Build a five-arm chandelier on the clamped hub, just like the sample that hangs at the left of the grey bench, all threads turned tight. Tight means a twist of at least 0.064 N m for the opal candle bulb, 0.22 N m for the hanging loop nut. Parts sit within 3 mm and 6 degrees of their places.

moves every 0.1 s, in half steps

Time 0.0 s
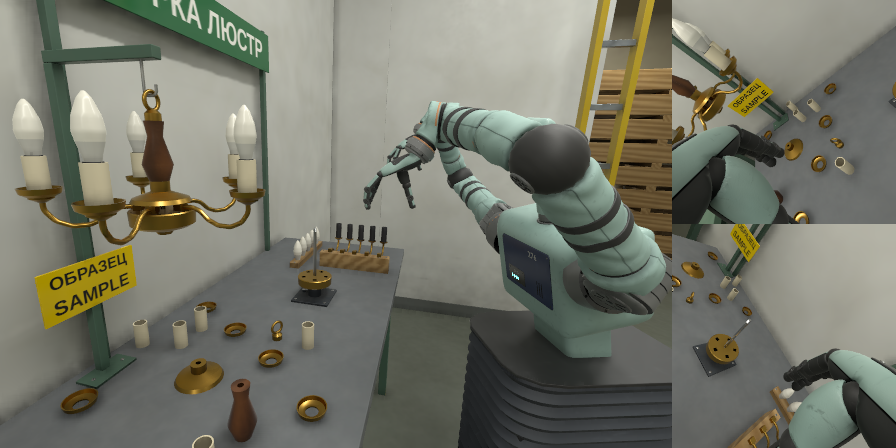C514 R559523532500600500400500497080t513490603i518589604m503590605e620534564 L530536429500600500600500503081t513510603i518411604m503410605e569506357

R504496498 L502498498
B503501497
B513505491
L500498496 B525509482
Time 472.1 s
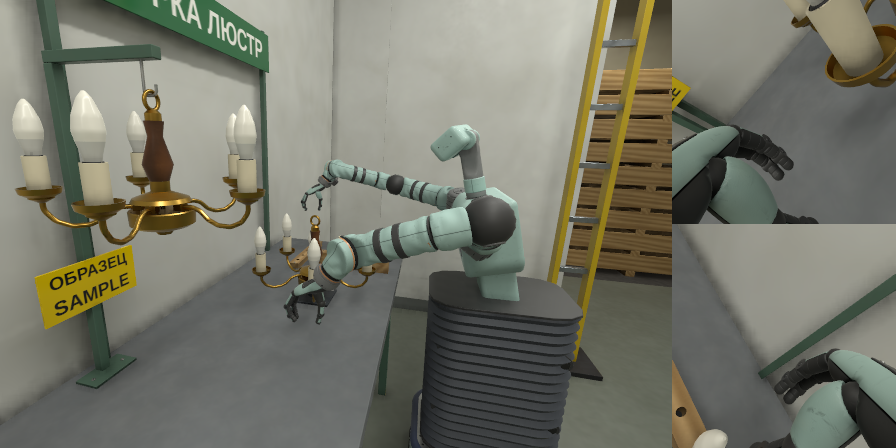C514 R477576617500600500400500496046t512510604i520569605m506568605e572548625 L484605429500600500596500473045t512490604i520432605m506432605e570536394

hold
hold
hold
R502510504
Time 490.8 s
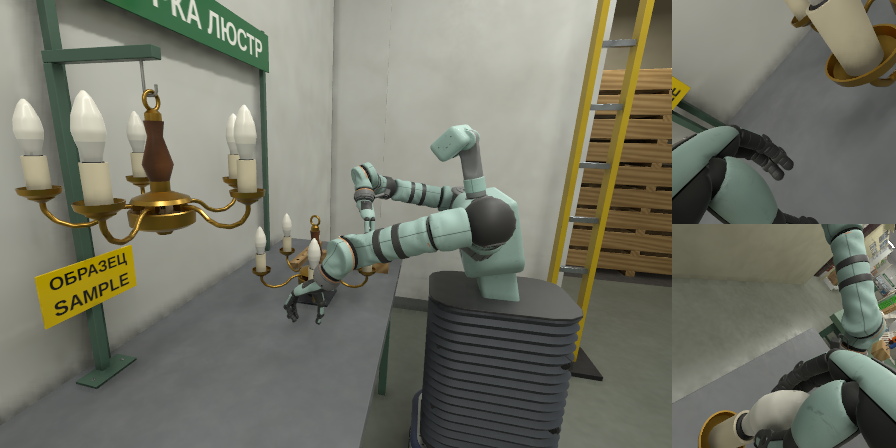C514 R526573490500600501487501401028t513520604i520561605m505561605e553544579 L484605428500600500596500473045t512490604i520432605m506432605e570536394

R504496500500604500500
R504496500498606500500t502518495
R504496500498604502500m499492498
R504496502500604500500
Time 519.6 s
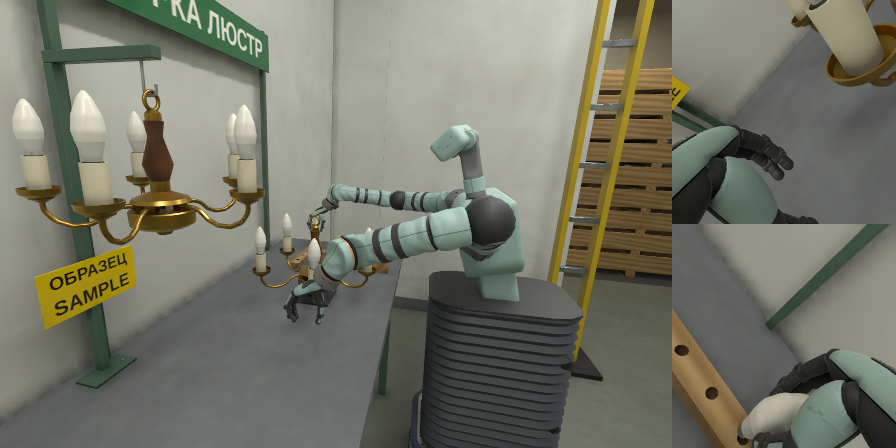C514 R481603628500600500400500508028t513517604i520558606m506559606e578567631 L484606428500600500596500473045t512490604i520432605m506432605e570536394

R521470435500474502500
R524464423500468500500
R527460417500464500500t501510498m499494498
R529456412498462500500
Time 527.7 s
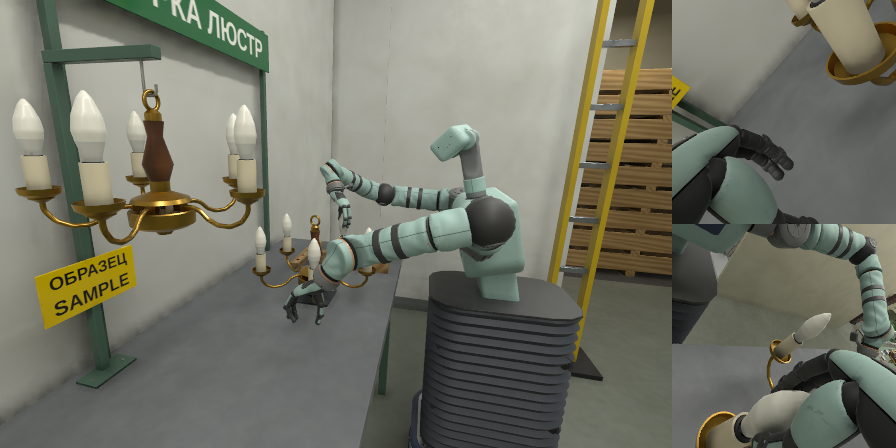C514 R509573536500600499533499406031t513517605i520561606m505560606e555555596 L483606428500600500596500473045t512490604i520432605m506432605e570536394

R504496504502562500500t501515496i499494498m500494497
R502498504502588500500t501519495i499491498m499491497
R502496502500598500500e526504556
R504496502498600500500t502517496i499491498m500491497
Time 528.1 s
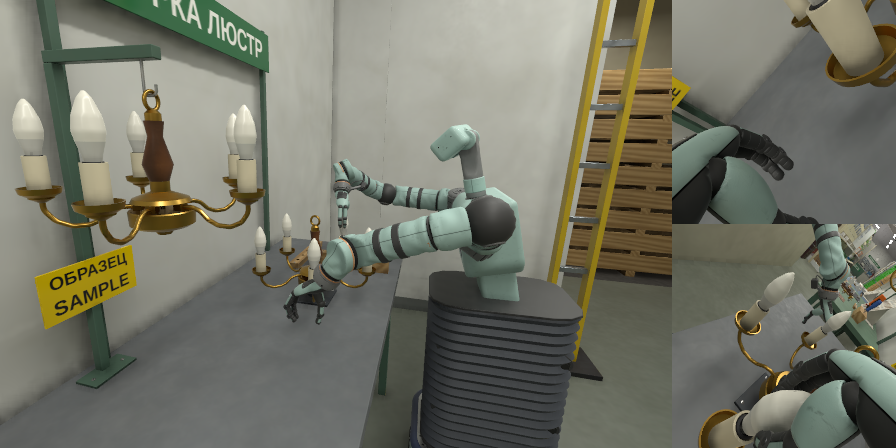C514 R509573537500600501476501403028t513519604i520560605m505559605e559556607 L484605428500600500596500473045t512490604i520432605m506432605e570536394

R504496500498598502500i499491498
R502496500500598502500
R502496502500598500500t502518495
R504496500498598500500e500440484
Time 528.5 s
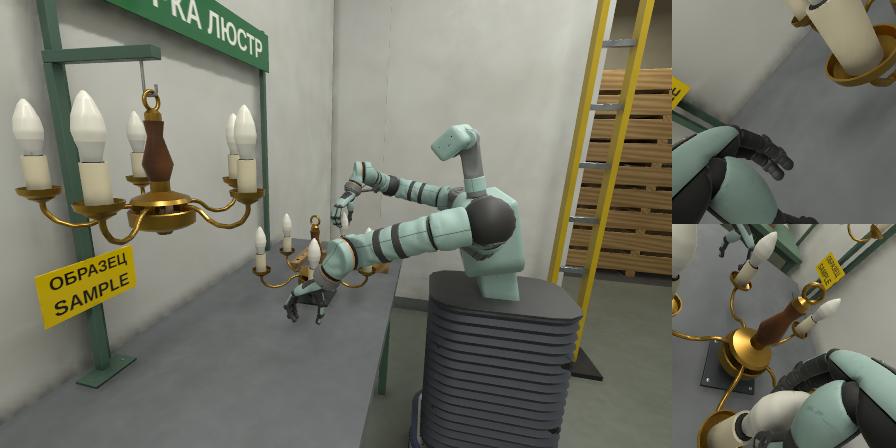C514 R509573537501600501416501445028t513519604i520559605m506559605e563546612 L484606428500600500596500473045t512490604i520432605m506432605e570536394

R504496500498598502500
R502494500500598502500
R502494500502598500500
R502496500502598500500
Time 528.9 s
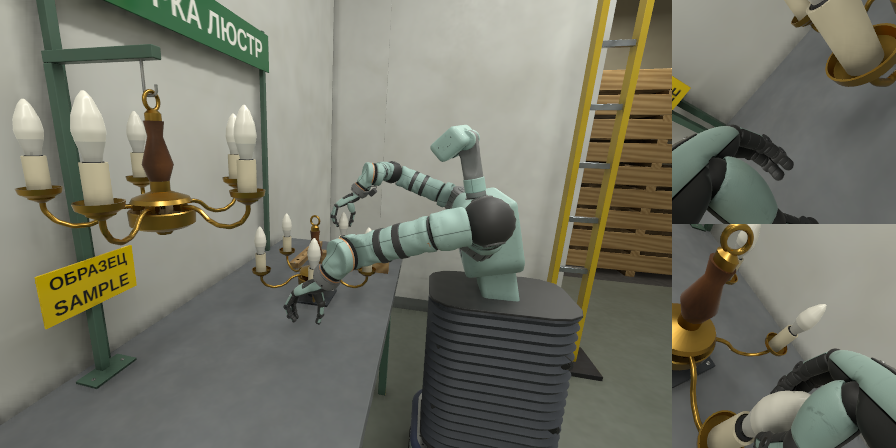C514 R509574537501600500401501516028t512519604i520559605m506559605e562530602 L484605428500600500596500473045t512490604i520432605m506432605e570536394

R502496500502598502500
R502496500502598502500t502509498i499496499m500496499
R502494500500598500500t501500500i501500500m500499500
R502494500500576500500t500499500i500501500m500501500
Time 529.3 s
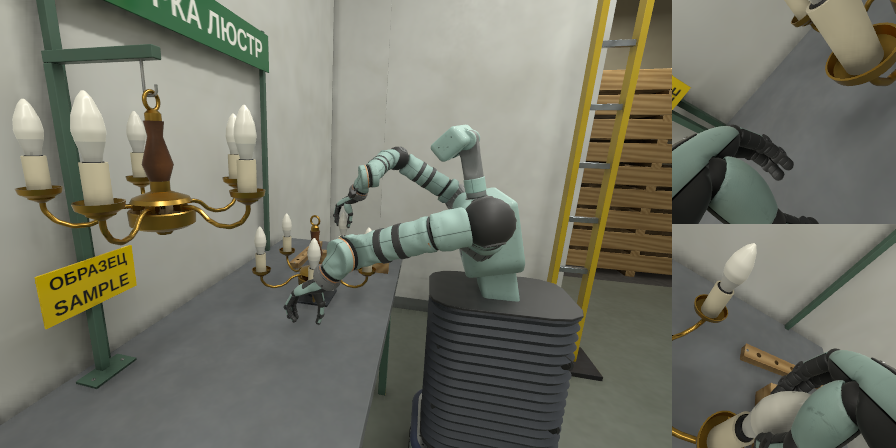C514 R509574537501600499439501579029t512518604i520560605m506559605e564516581 L484606428500600500596500473045t512490604i520432605m506432605e570536394

R502494500502536502500t500499500i500502500m500502500
Rt501499500i500502500m500502500
R504496502500502500500t501498500i500503500m500502500
R504496502t501496500i500504500m500504500
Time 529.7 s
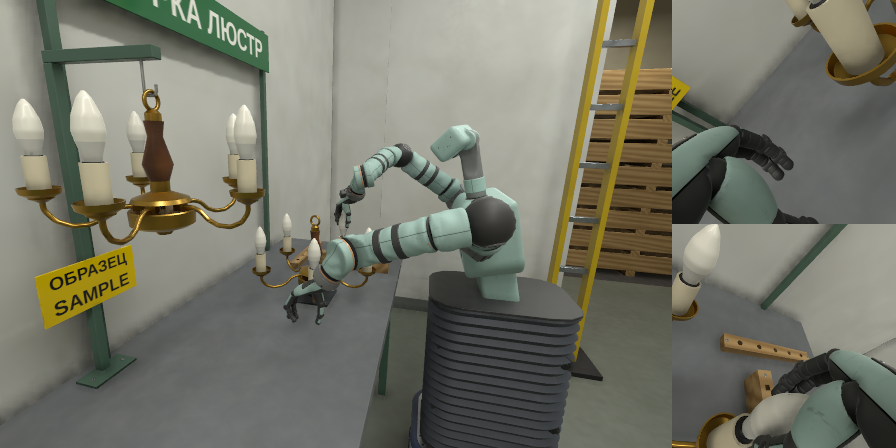C514 R509573537500600500452500588034t512516604i520562605m506562605e564514575 L484606428500600500596500473045t512490604i520432605m506432605e570536394

hold
hold
R502498502500458500500i500501500e489524549
R502498502500416500500
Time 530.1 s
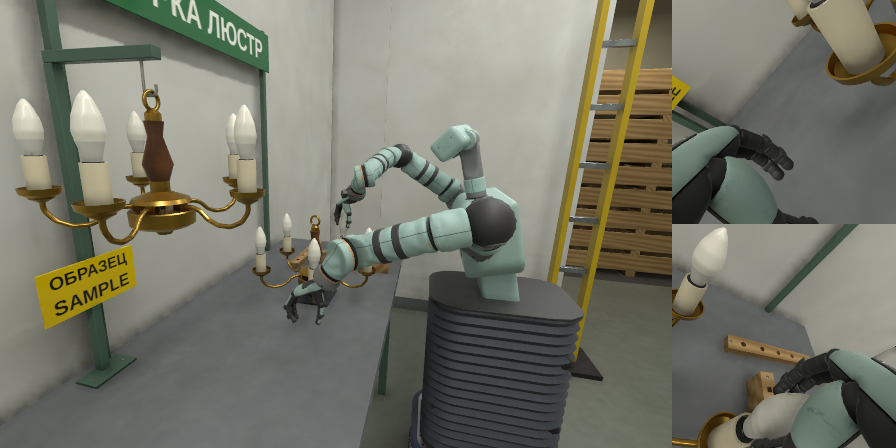C514 R509573536500600500442500581040t512512604i520565605m506566605e564515579 L484606428500600501596500473045t512490604i520432605m506432605e570536394

R503498506498402500500
R504498504498402500500
R502498502500402500500
R502498500500402500500
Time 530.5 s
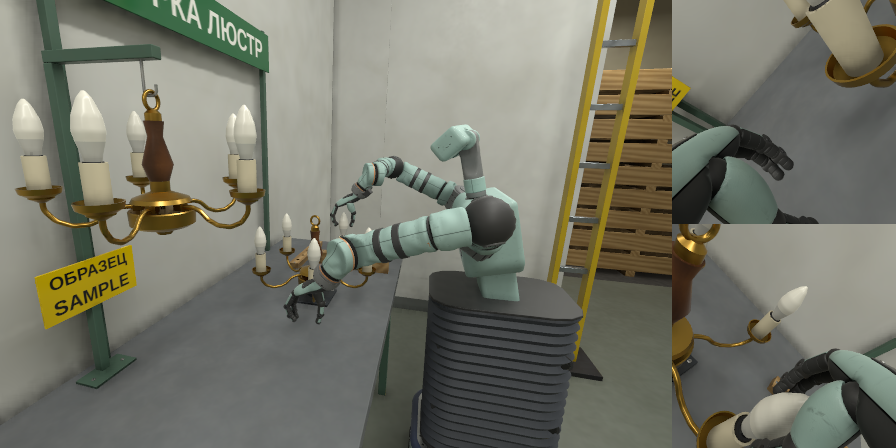C514 R509573537501600500402501520041t512512604i520565605m506566605e562529601 L484605428500600500596500473045t512490604i520432605m506432605e570536394

R502498500500402500500
R502498502498402500500
R502498504498402500500
R502498504498400500500e495576515
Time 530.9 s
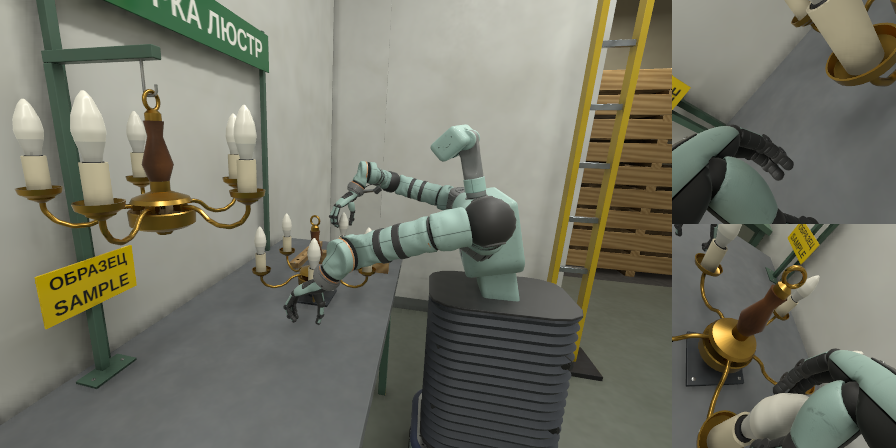C514 R509573537500600501414501449041t512512604i520565605m506566605e563545612 L484606428500600500596500473045t512490604i520432605m506432605e570536394

R502498502498400500500
R502498500498402500500
R502498500500402500500
R502498500500402500500t500503500i500497500m500497500
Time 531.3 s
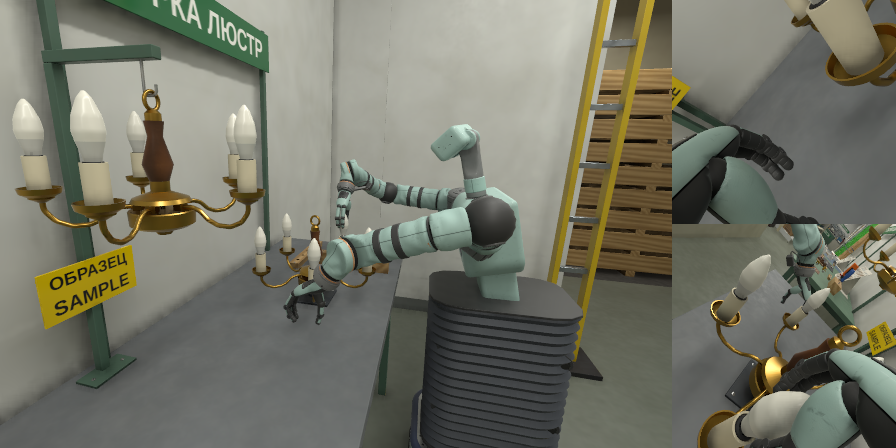C514 R509573537500600501472501404041t512512604i520565605m506566605e560556608 L484606428500600500596500473045t512490604i520432605m506432605e570536394

R504498500500402500500t500505500i500495500m500495500
R504498502500410500500t500505500
R502496500500444500500t500504500i500496500m500495500
R502496500502488500500t500504500i500496500
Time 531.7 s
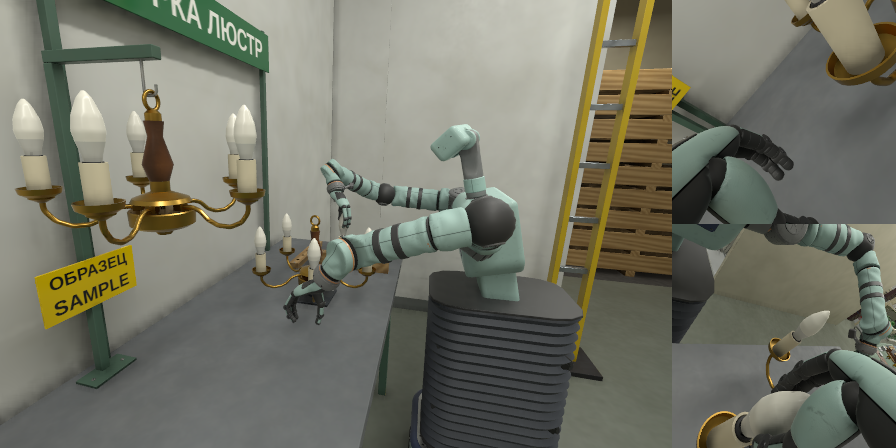C514 R509573536500600499533499405032t513516604i520561605m506561605e555555596 L483606428500600500596500473045t512490604i520432605m506432605e570536394

R504496504502540500500t500502500i499499500m500499500
R504498504502578500500t501510498i499497499m499497498
R504498504500594502500t502517496i499493498m499493497e525512562
R504496502500600502500t502518495i499492498m499492497
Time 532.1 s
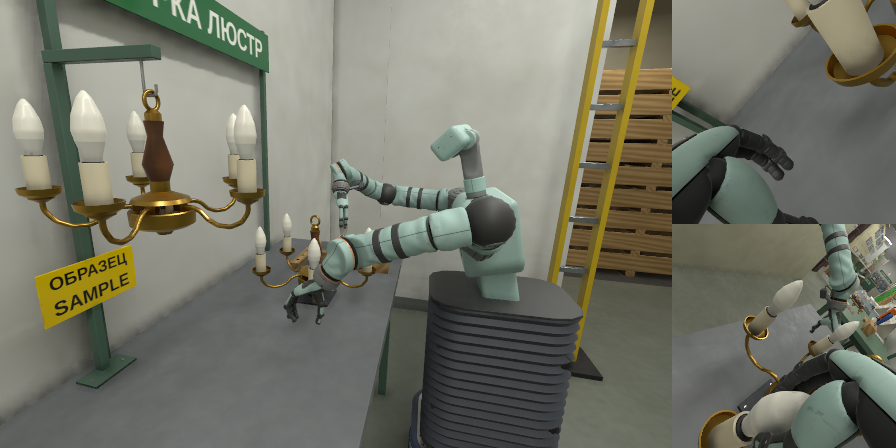C514 R509573537500600501486501401029t512518604i520560605m505560605e558556606 L484605428500600500596500473045t512490604i520432605m506432605e570536394

R504496500498600500500t502518495i499490498m500491497
R502496500498598500500t502517496
R504496500498598502500m500491498
R504496500500598502500e505442493
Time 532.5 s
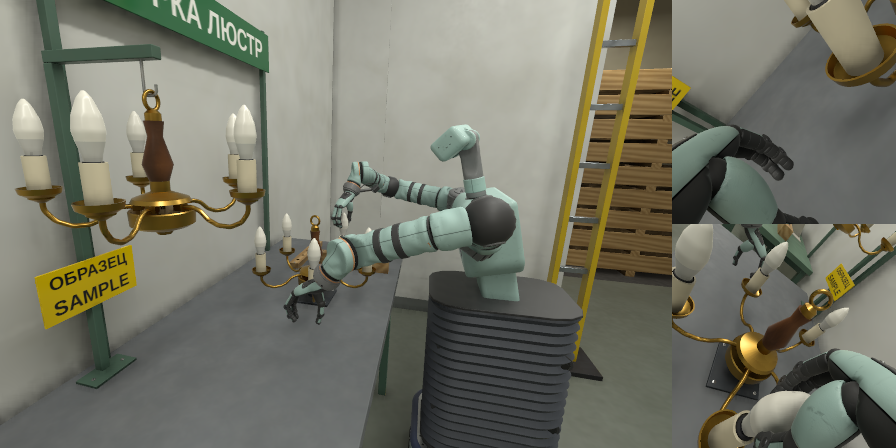C514 R509574537501600501422501438028t512519604i520559605m505559605e563547613 L484605428500600500596500473045t512490604i520432605m506432605e570536394

R502496500500598500500
R502496500500598500500
R504496500500596502500
R504496500500598502500
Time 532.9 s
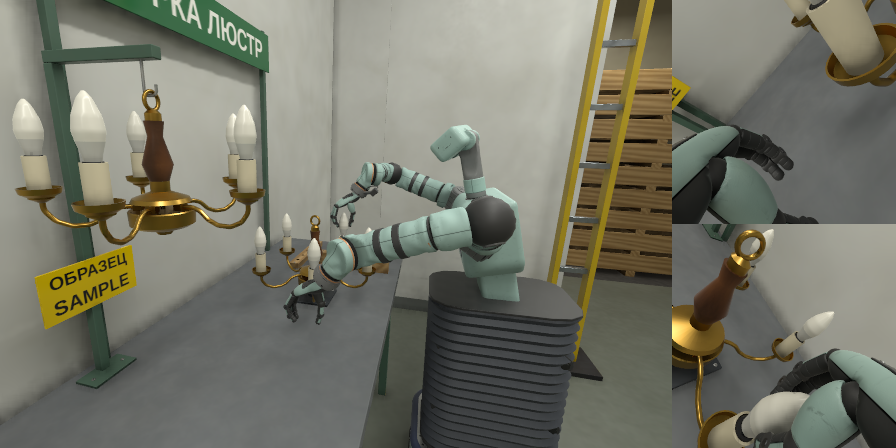C514 R509574537501600499400501507028t512518604i520559605m505558605e563532604 L484606428500600500596500473045t512490604i520432605m506432605e570536394

R502496500502598500500
R502496500502598500500t502514497i499494499m500494498
R502496500502598500500t501505500i500498500m500498500
R502494500502592500500t500499500i500501500m500501500
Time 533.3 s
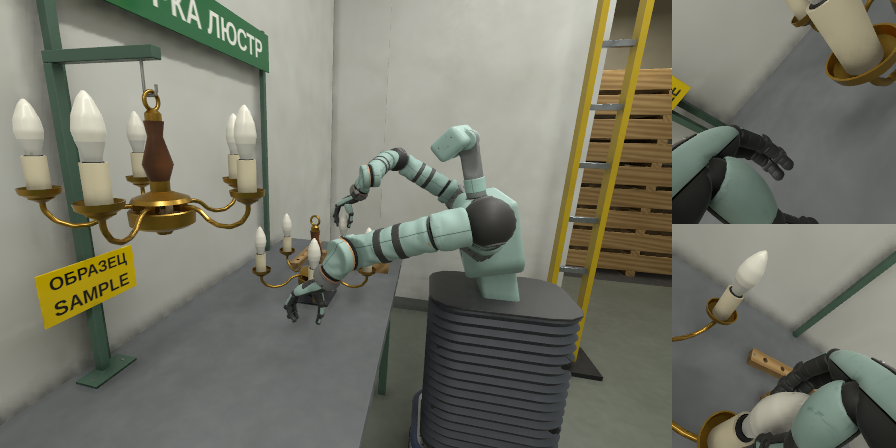C514 R509574537501600499432501573029t511518604i520559605m505559605e563517583 L484606428500600500596500473045t512490604i520432605m506432605e570536394

R502494500502556502500i500501500m500501500
R502496500502512502500t501499500i500502500m500502500
R504498502500462500500t501498500i500502500m500502500e490520539
R504498504500422498500t501495500i500505500m500505500
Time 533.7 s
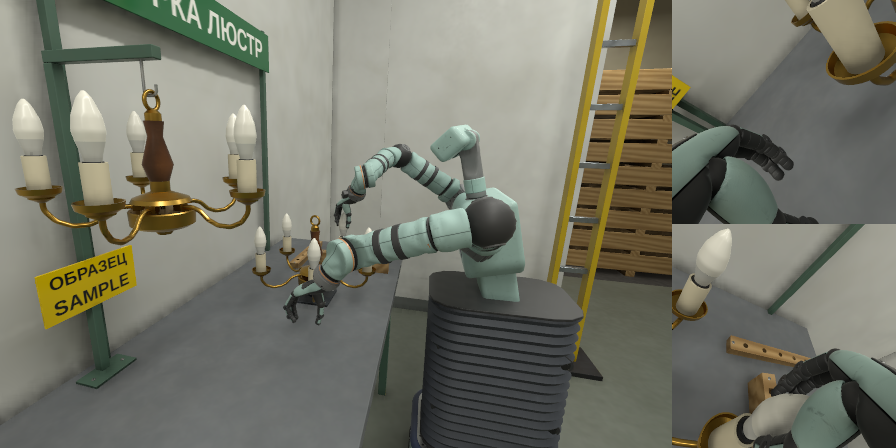C514 R509574536500600500441500581033t511516604i520561605m505562606e564515579 L484606428500600501596500473045t512490604i520432605m506432605e570536394

R502496504500406500500t501496500m500505499
R502496502500402500500t501498500
R502498502500402500500m500501500
R502498502498402500500
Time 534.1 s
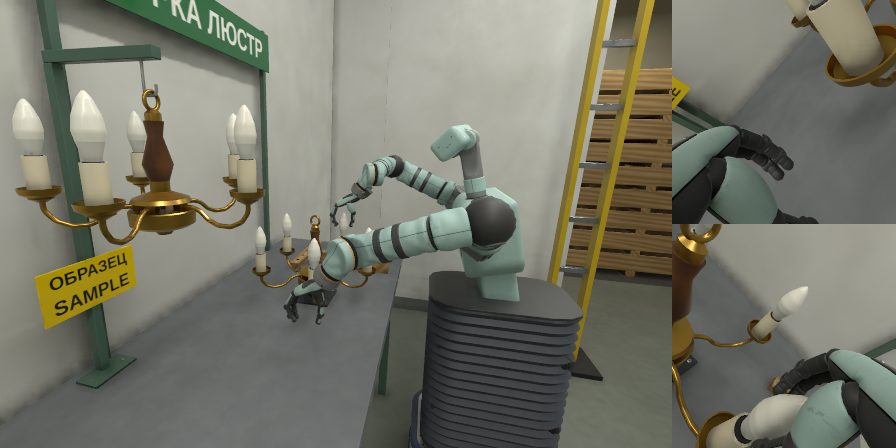C514 R509573536501600501402500521041t512512604i520565605m505566605e562528600 L484605428500600500596500473045t512490604i520432605m506432605e570536394

R502498502498402500500
R502498502500402500500e501590552
R502498502500402500500
R502500502498402498500i500501500
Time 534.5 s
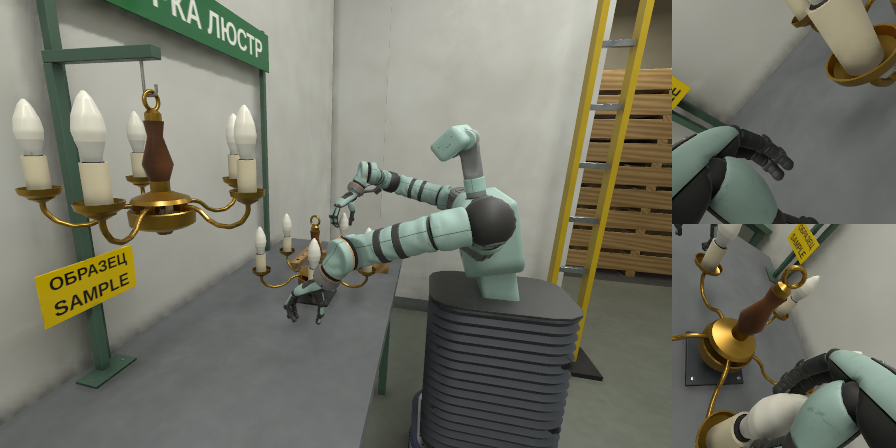C514 R509573536500600501414501449041t512512604i520565605m505566605e563545612 L484605428500600500596500473045t512490604i520432605m506432605e570536394

R502500502498400498500
R502498502498402500500
R502498502498402500500
R502498500500402500500t500503500i500497500m500497500
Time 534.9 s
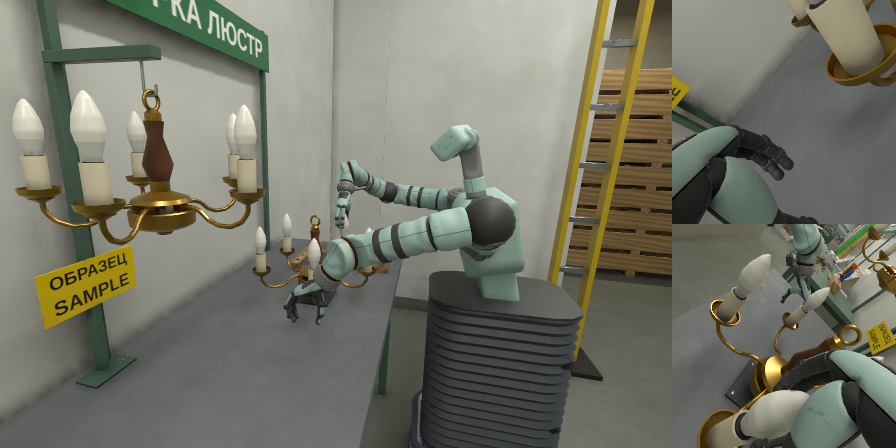C514 R509573537500600500472500404041t512512604i520566605m505566605e560556609 L484606428500600500596500473045t512490604i520432605m506432605e570536394

R504498500500402500500t500505500i500495500m500495500
R504498500500408500500m500495500
R502498500500444500500t500505500i500495500m500495500
Rt500504500i500496500
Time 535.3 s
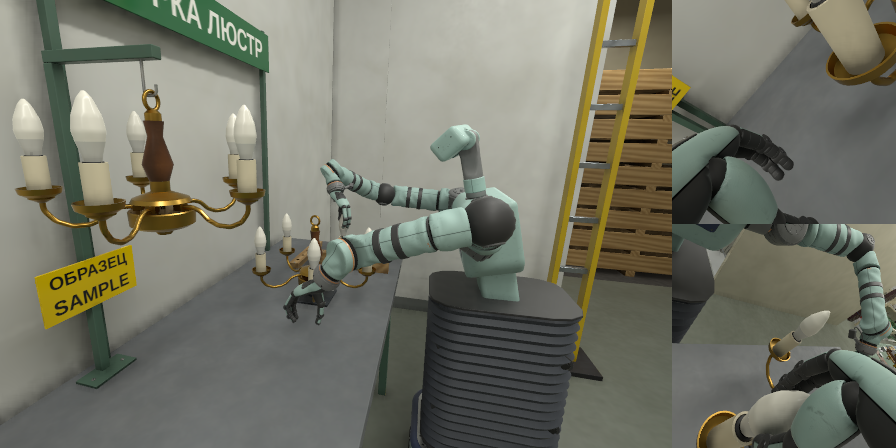C514 R509574536500600499532499405032t512517604i520562605m505561605e555555596 L483606428500600500596500473045t512490604i520432605m506432605e570536394

R504496502502498502500i499499500m500499500
R504496504t501510498i499496499m500496498
R504496502500506500500t502517495i499492498m500493497
R504498502500542500500t502518495i499491498m500492497
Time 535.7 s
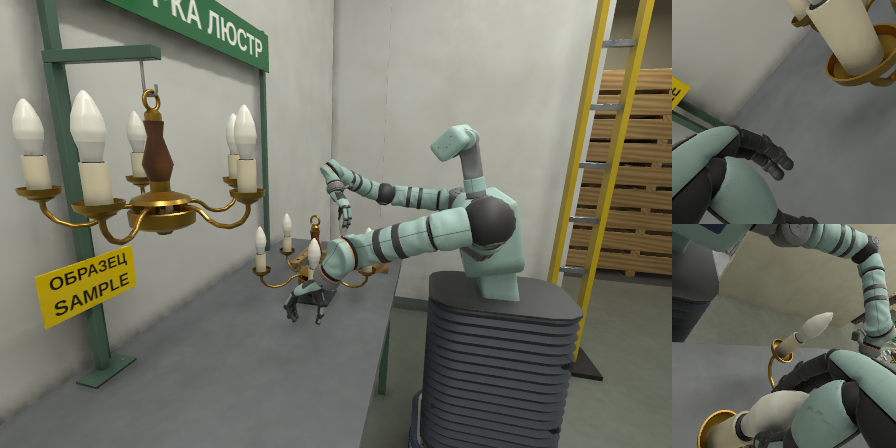C514 R509573536500600500532500405029t512519604i520561605m505560605e555555596 L484606428500600500596500473045t512490604i520432605m506432605e570536394

R504496502502578500500t502518495i499490498m500490497
R504496504500594500500
R504496502498598500500e526498554
R504496502498598500500
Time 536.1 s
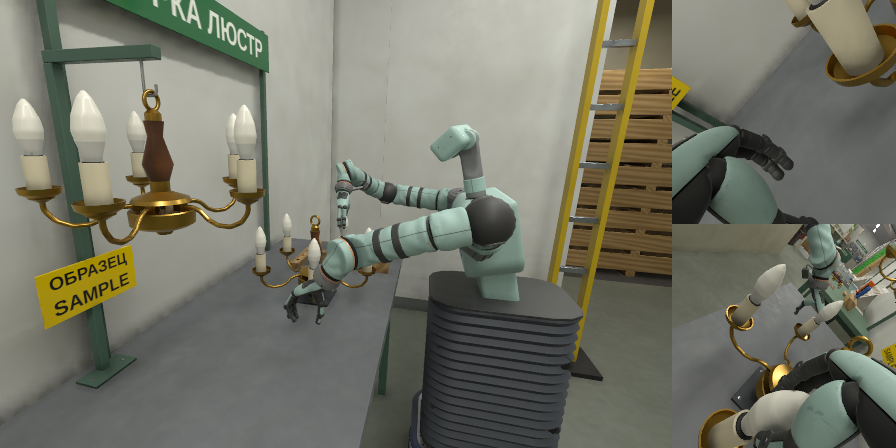C514 R509574537500600501467501406028t512519604i520560605m505559605e560555609 L484605428500600500596500473045t512490604i520432605m506432605e570536394

R502496500498598500500
R502496500498598502500
R504496500500598502500
R504496500500598500500
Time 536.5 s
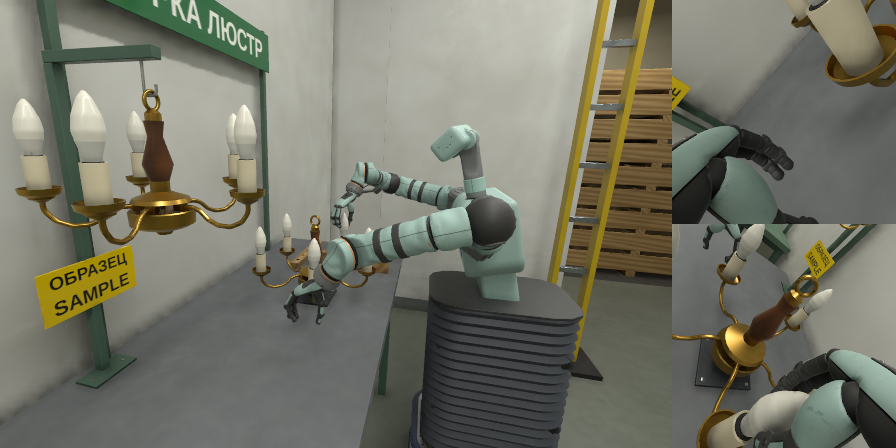C514 R509574537500600501412501453028t512519604i520560605m505559605e563543612 L484605428500600500596500473045t512490604i520432605m506432605e570536394

R502496500498598500500
R502496500500598500500
R502496500502598500500m500492498
R502496500502598502500
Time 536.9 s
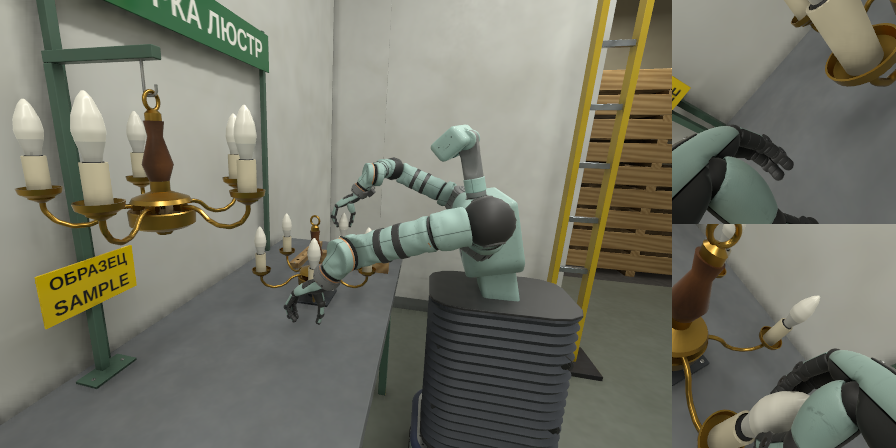C514 R509574537501600499403501525028t512518604i520559605m505559605e563526600 L484605428500600500596500473045t512490604i520432605m506432605e570536394

R502496500502598502500t502513497i499494499m500494498
R500496500502598500500t501505499i500498499m500498499
R502496500500592500500t500499500i500501500m500500499e501470397
R502494500500558500500t501499500m500501500
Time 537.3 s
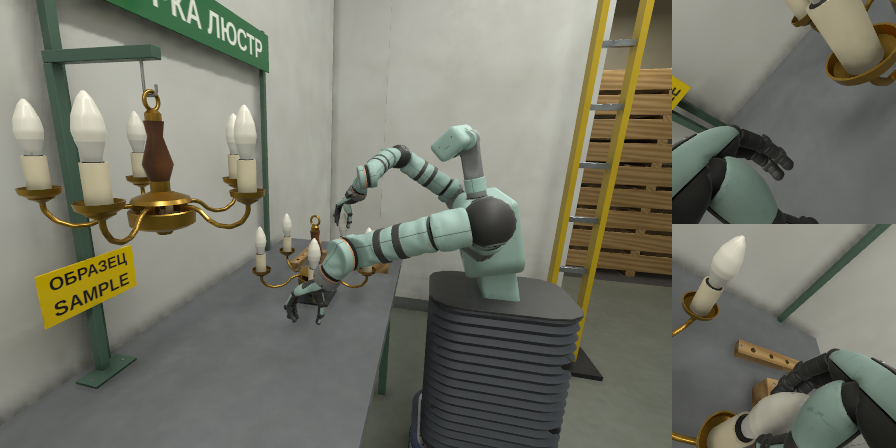C514 R509574537500600499445501583030t511517604i520560605m505560605e564515578 L484606428500600500596500473045t512490604i520432605m506432605e570536394

R502496500502512500500t501499500i500502500m500502500
R504498502502460500500t501498500i500503500m500502500
R504498502500422500500t501495500i500505500m500505500
R504496504500406500500t501496500m500505500
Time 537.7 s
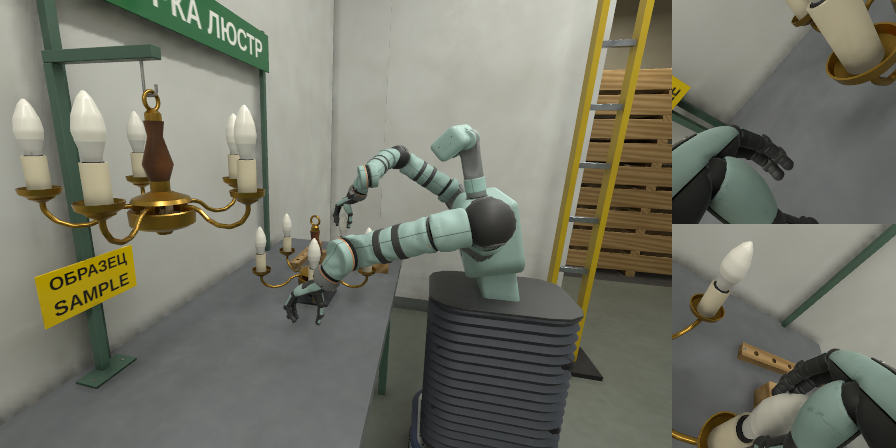C514 R509574536500600500428500569036t511515604i520563605m505563605e563517585 L484606428500600501596500473045t512490604i520432605m506432605e570536394

R504496502500402500500m500503500
R502498502498402500500
R502498502498402500500t501500500e497594585
R502498502500402500500
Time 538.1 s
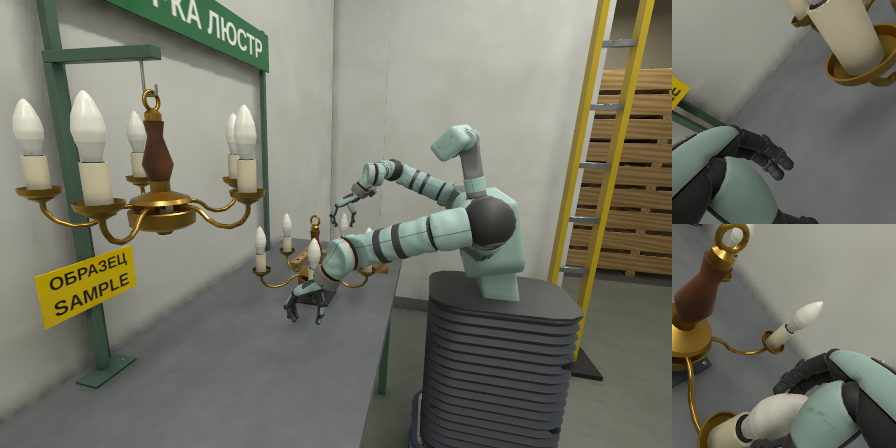C514 R509573536500600500400500502041t512512604i520566605m505566605e563533605 L484606428500600501596500473045t512490604i520432605m506432605e570536394

R502500502500402500500
R502498502498402498500
R502498502498402498500
R500498502498402500500
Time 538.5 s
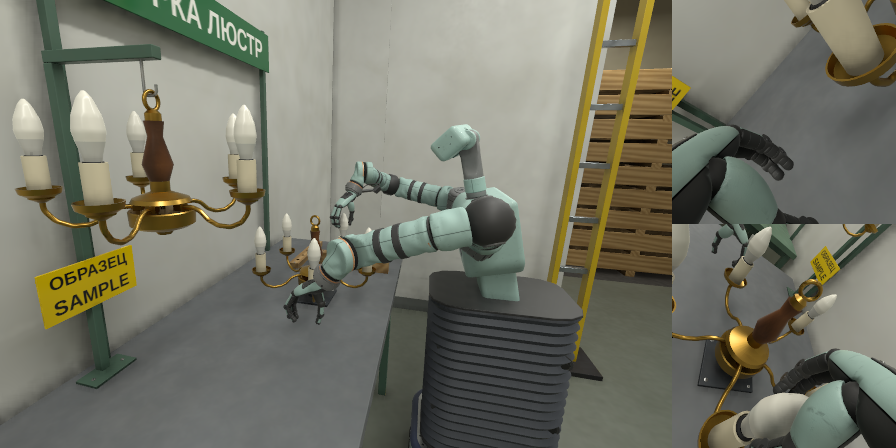C514 R509573537500600501425501434041t513512604i520566605m505566605e563548613 L484605428500600500596500473045t512490604i520432605m506432605e570536394

R502498502498402500500
R502498502500402498500
R502498500500402500500t500503500i500497500m500497500
R502498500500402500500t500505500i500495500m500495500
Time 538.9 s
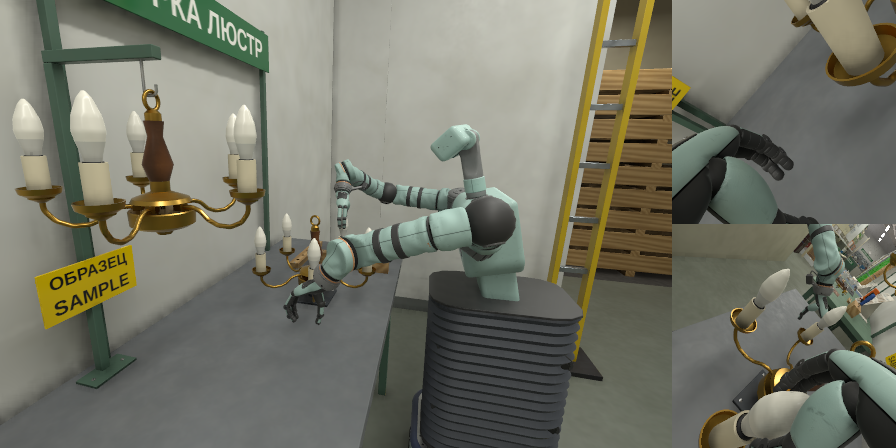C514 R509574537500600500490500401040t513513604i520565605m505565605e559556606 L484606428500600500596500473045t512490604i520432605m506432605e570536394

R504498500500408500500
R504498500500442500500t500504500i500495500m500495500
R504498502500488500500t500504500m500496500
R504496504502540500500t500502500i500499500m500499500
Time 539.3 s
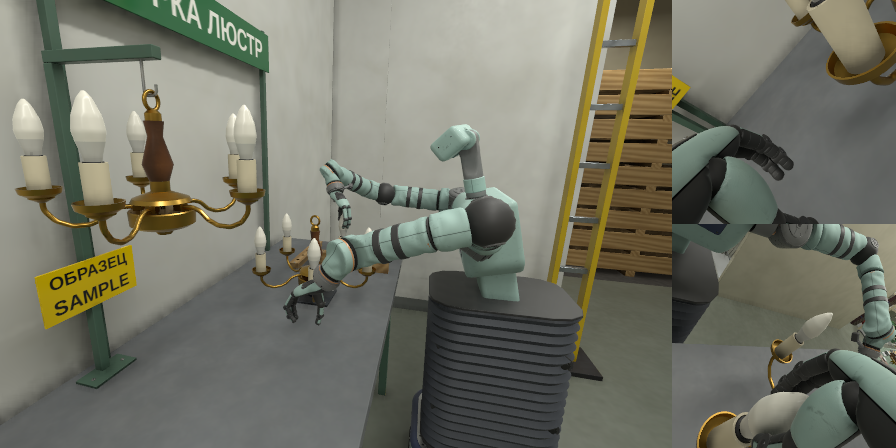C514 R509574536500600499532499405031t513516604i520560605m505560605e555555597 L483606428500600500596500473045t512490604i520432605m506432605e570536394

R504498504502578500500t500510498i499497499m500497498
R502498504500594500500t502517496i499493498m500493497e524508560
R502496502500598502500t502518496i499492498m500492497
R502496500500600502500t502517496i499490498m500490497
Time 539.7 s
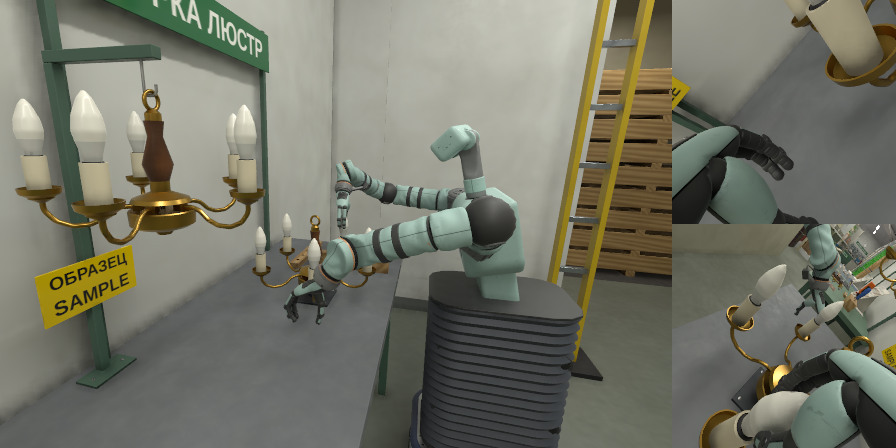C514 R509574537500600501468501405028t513519604i520560605m506560605e560555609 L484605428500600500596500473045t512490604i520432605m506432605e570536394

R504496500498600500500
R504496500498598500500e513452511
R504496500500598500500t502518495
R502496500500598502500
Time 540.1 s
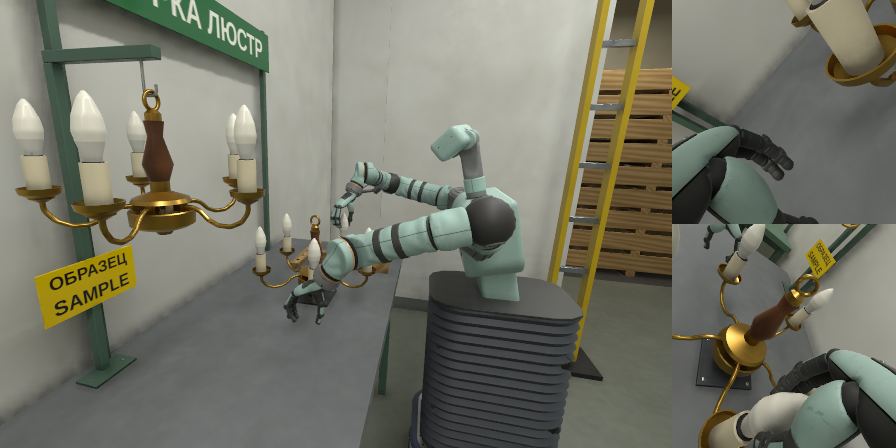C514 R509574537501600501412501453028t512519604i520559605m506559605e563543612 L484605428500600500596500473045t512490604i520432605m506432605e570536394

R502496500500598502500
R502496500500598502500
R502496500500598502500
R502496500500598502500
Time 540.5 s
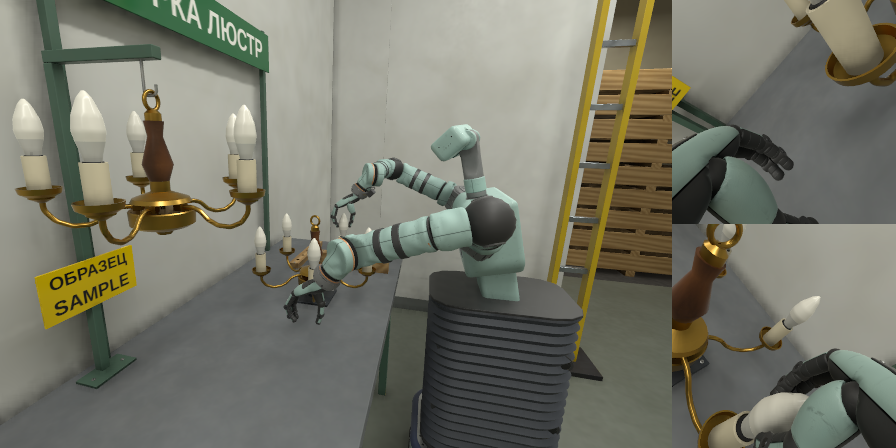C514 R509574537501600499403501525028t512518604i520559605m506559605e563527600 L484606428500600500596500473045t512490604i520432605m506432605e570536394

R502496500502598500500t503514497i499494499m499494499
R502496500502600500500t501505500i500498500m500498500
R502496500502592502500t500499500i500501500m500501500
R502496500502556502500t500499500i500501500
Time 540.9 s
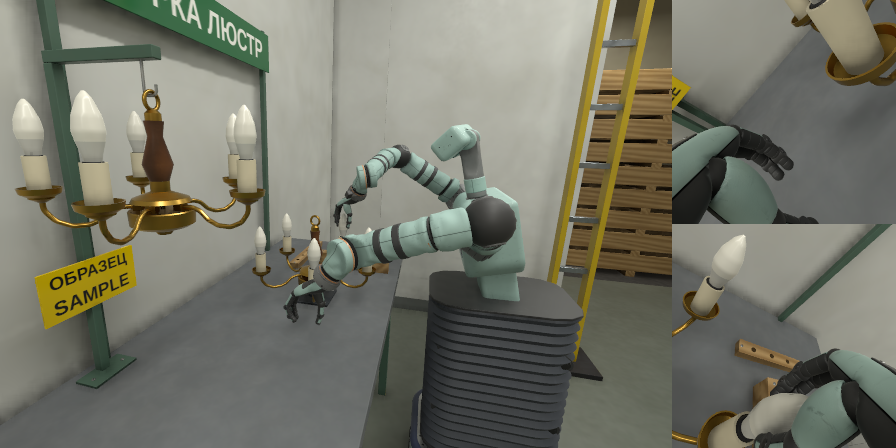C514 R509574537500600499444501583030t511517604i521560605m506560605e564514578 L484606428500600500596500473045t512490604i520432605m506432605e570536394

R502496500502520500500t501498500i500502500m500502500
R504496504500504500500t501498500i500502500
R504496504t501496500i500504500m500504500
Ri500504500
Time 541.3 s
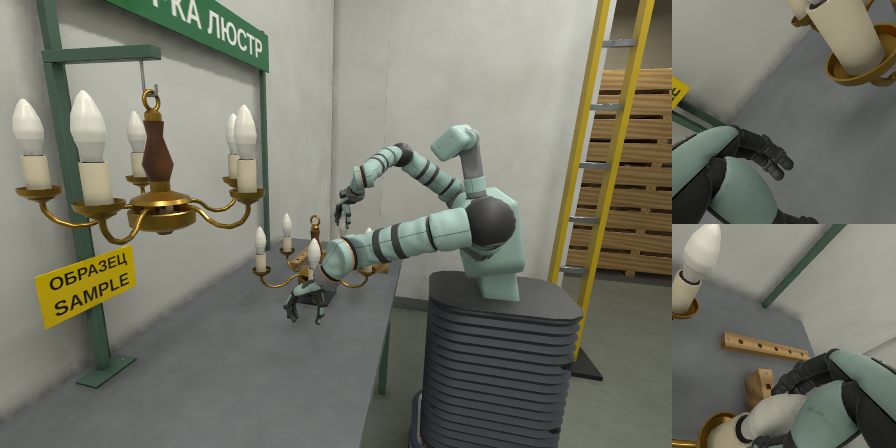C514 R509574537500600500452501588035t512515604i521563605m506563605e565513575 L484605428500600500596500473045t512490604i520432605m506432605e570536394

hold
R502498500500492500500i499502500
R502500502500458500500m500501500e489522545
R502500504500422500500
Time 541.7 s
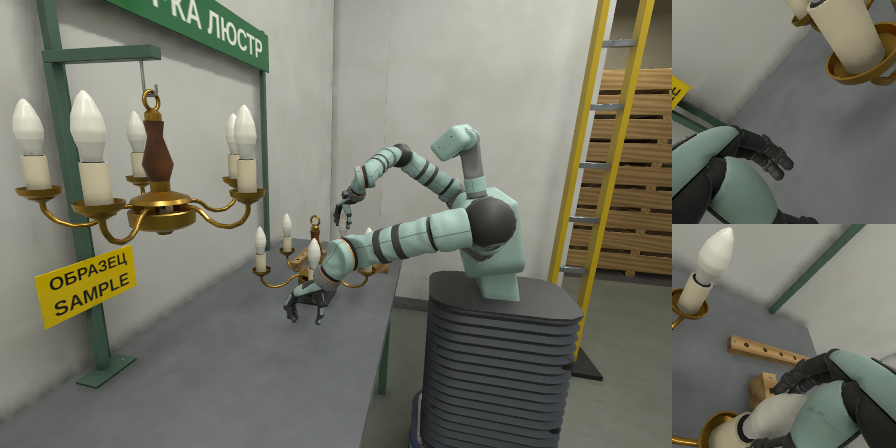C514 R509574536501600500440500580040t512513604i520566605m506566605e564515579 L484606428500600501596500473045t512490604i520432605m506432605e570536394

R502498504500406500500
R504498504500402500500
R504496502498402500500
R502496500498402500500
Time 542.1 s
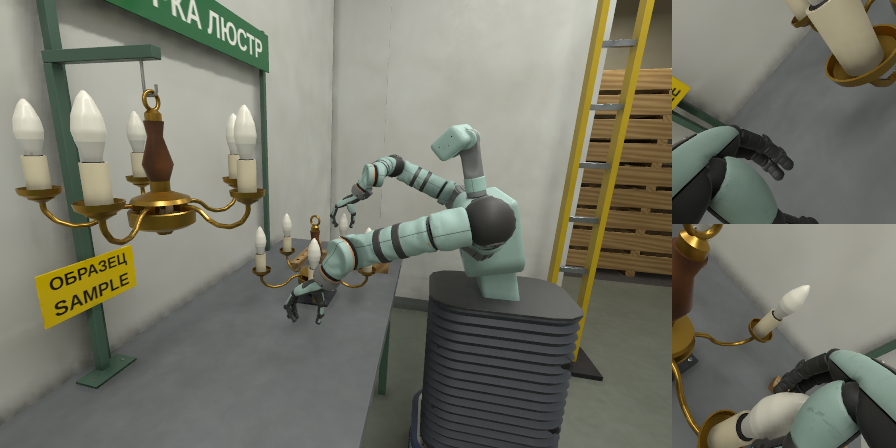C514 R509574537501600501402501520041t512513604i520566605m506566605e563527601 L484605428500600500596500473045t512490604i520432605m506432605e570536394

R502498500498402500500
R502498502498402500500e502590554
R502498504498402500500
R502500504498402500500
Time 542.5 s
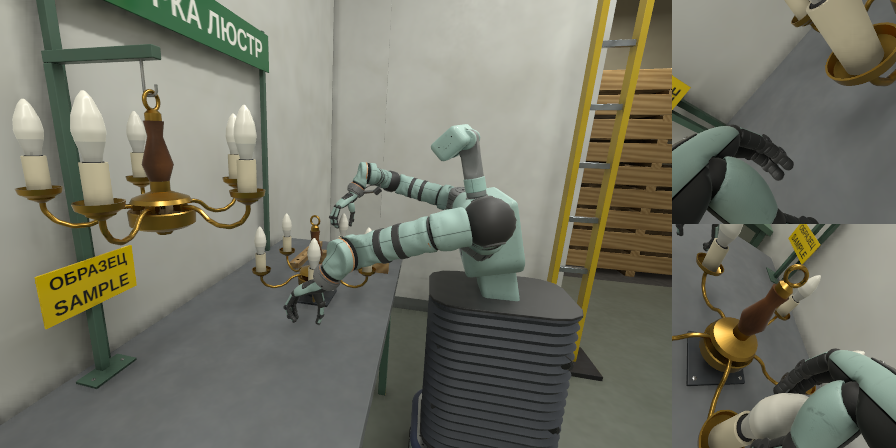C514 R509574537500600501414501449041t512513604i520566605m506566605e563545613 L484606428500600500596500473045t512490604i520432605m506432605e570536394

R502498502498402500500
R502498500500402500500
R502498500500402500500
R502498500500402498500t501503500i500497500m500497500
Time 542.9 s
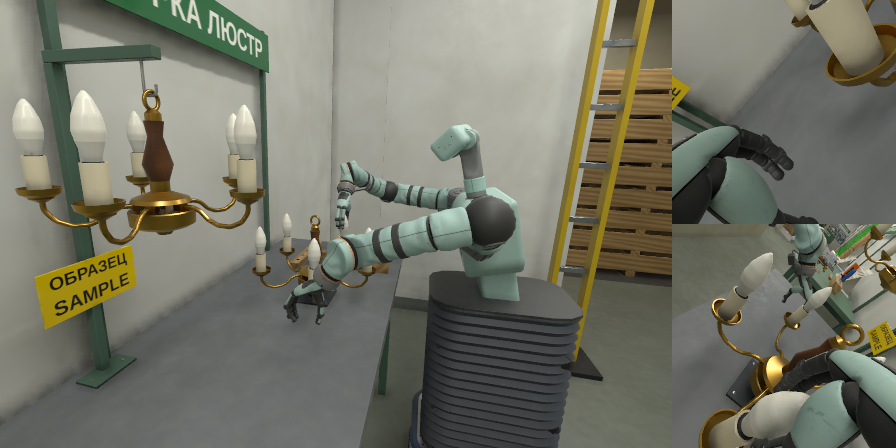C514 R509574537500600501472501404041t512513604i520566605m506566605e560555609 L484606428500600500596500473045t512490604i520432605m506432605e570536394

R502498500500402498500t501505500i500495500m500495500
R504498500500410500500m500495500
R504496500500444502500t500504500i500495500m500495500
R504496502500486502500t500504500i500496500m500496500
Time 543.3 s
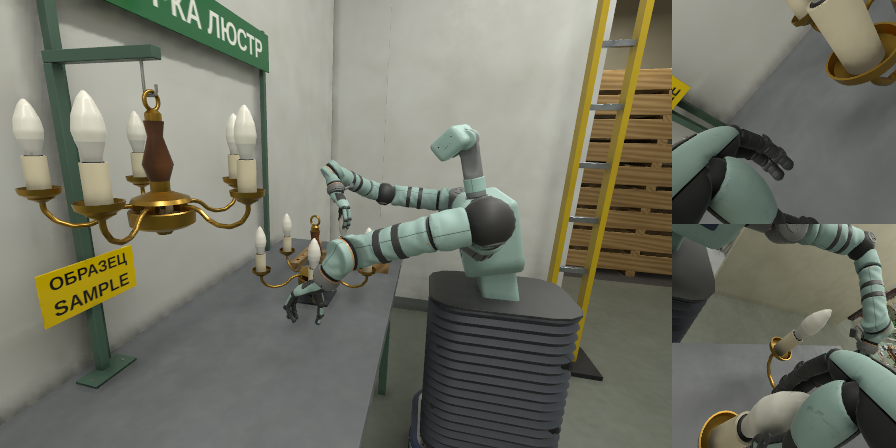C514 R509574536500600500532500405032t513517604i520561605m506561605e555554597 L483606428500600500596500473045t512490604i520432605m506432605e570536394

R504496504502538500500t500503500i500499500m500499500
R502498504502580500500t501511498i500496499m500496498
R502498504500596500500t502517496i499493498m499493497
R504496502500598500500t502518495i499491498m499492497e526494554
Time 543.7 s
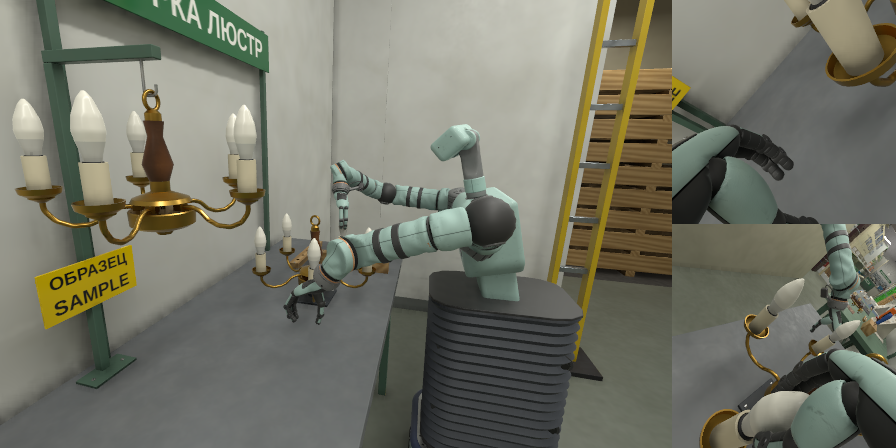C514 R509574537500600501486501401029t513519604i520560605m505560605e559555607 L484605428500600500596500473045t512490604i520432605m506432605e570536394

R504496500500600500500t502518495i499489498m499490497
R502496500498600502500m500490497
R502496500498598502500
R504496500498596502500t502519495
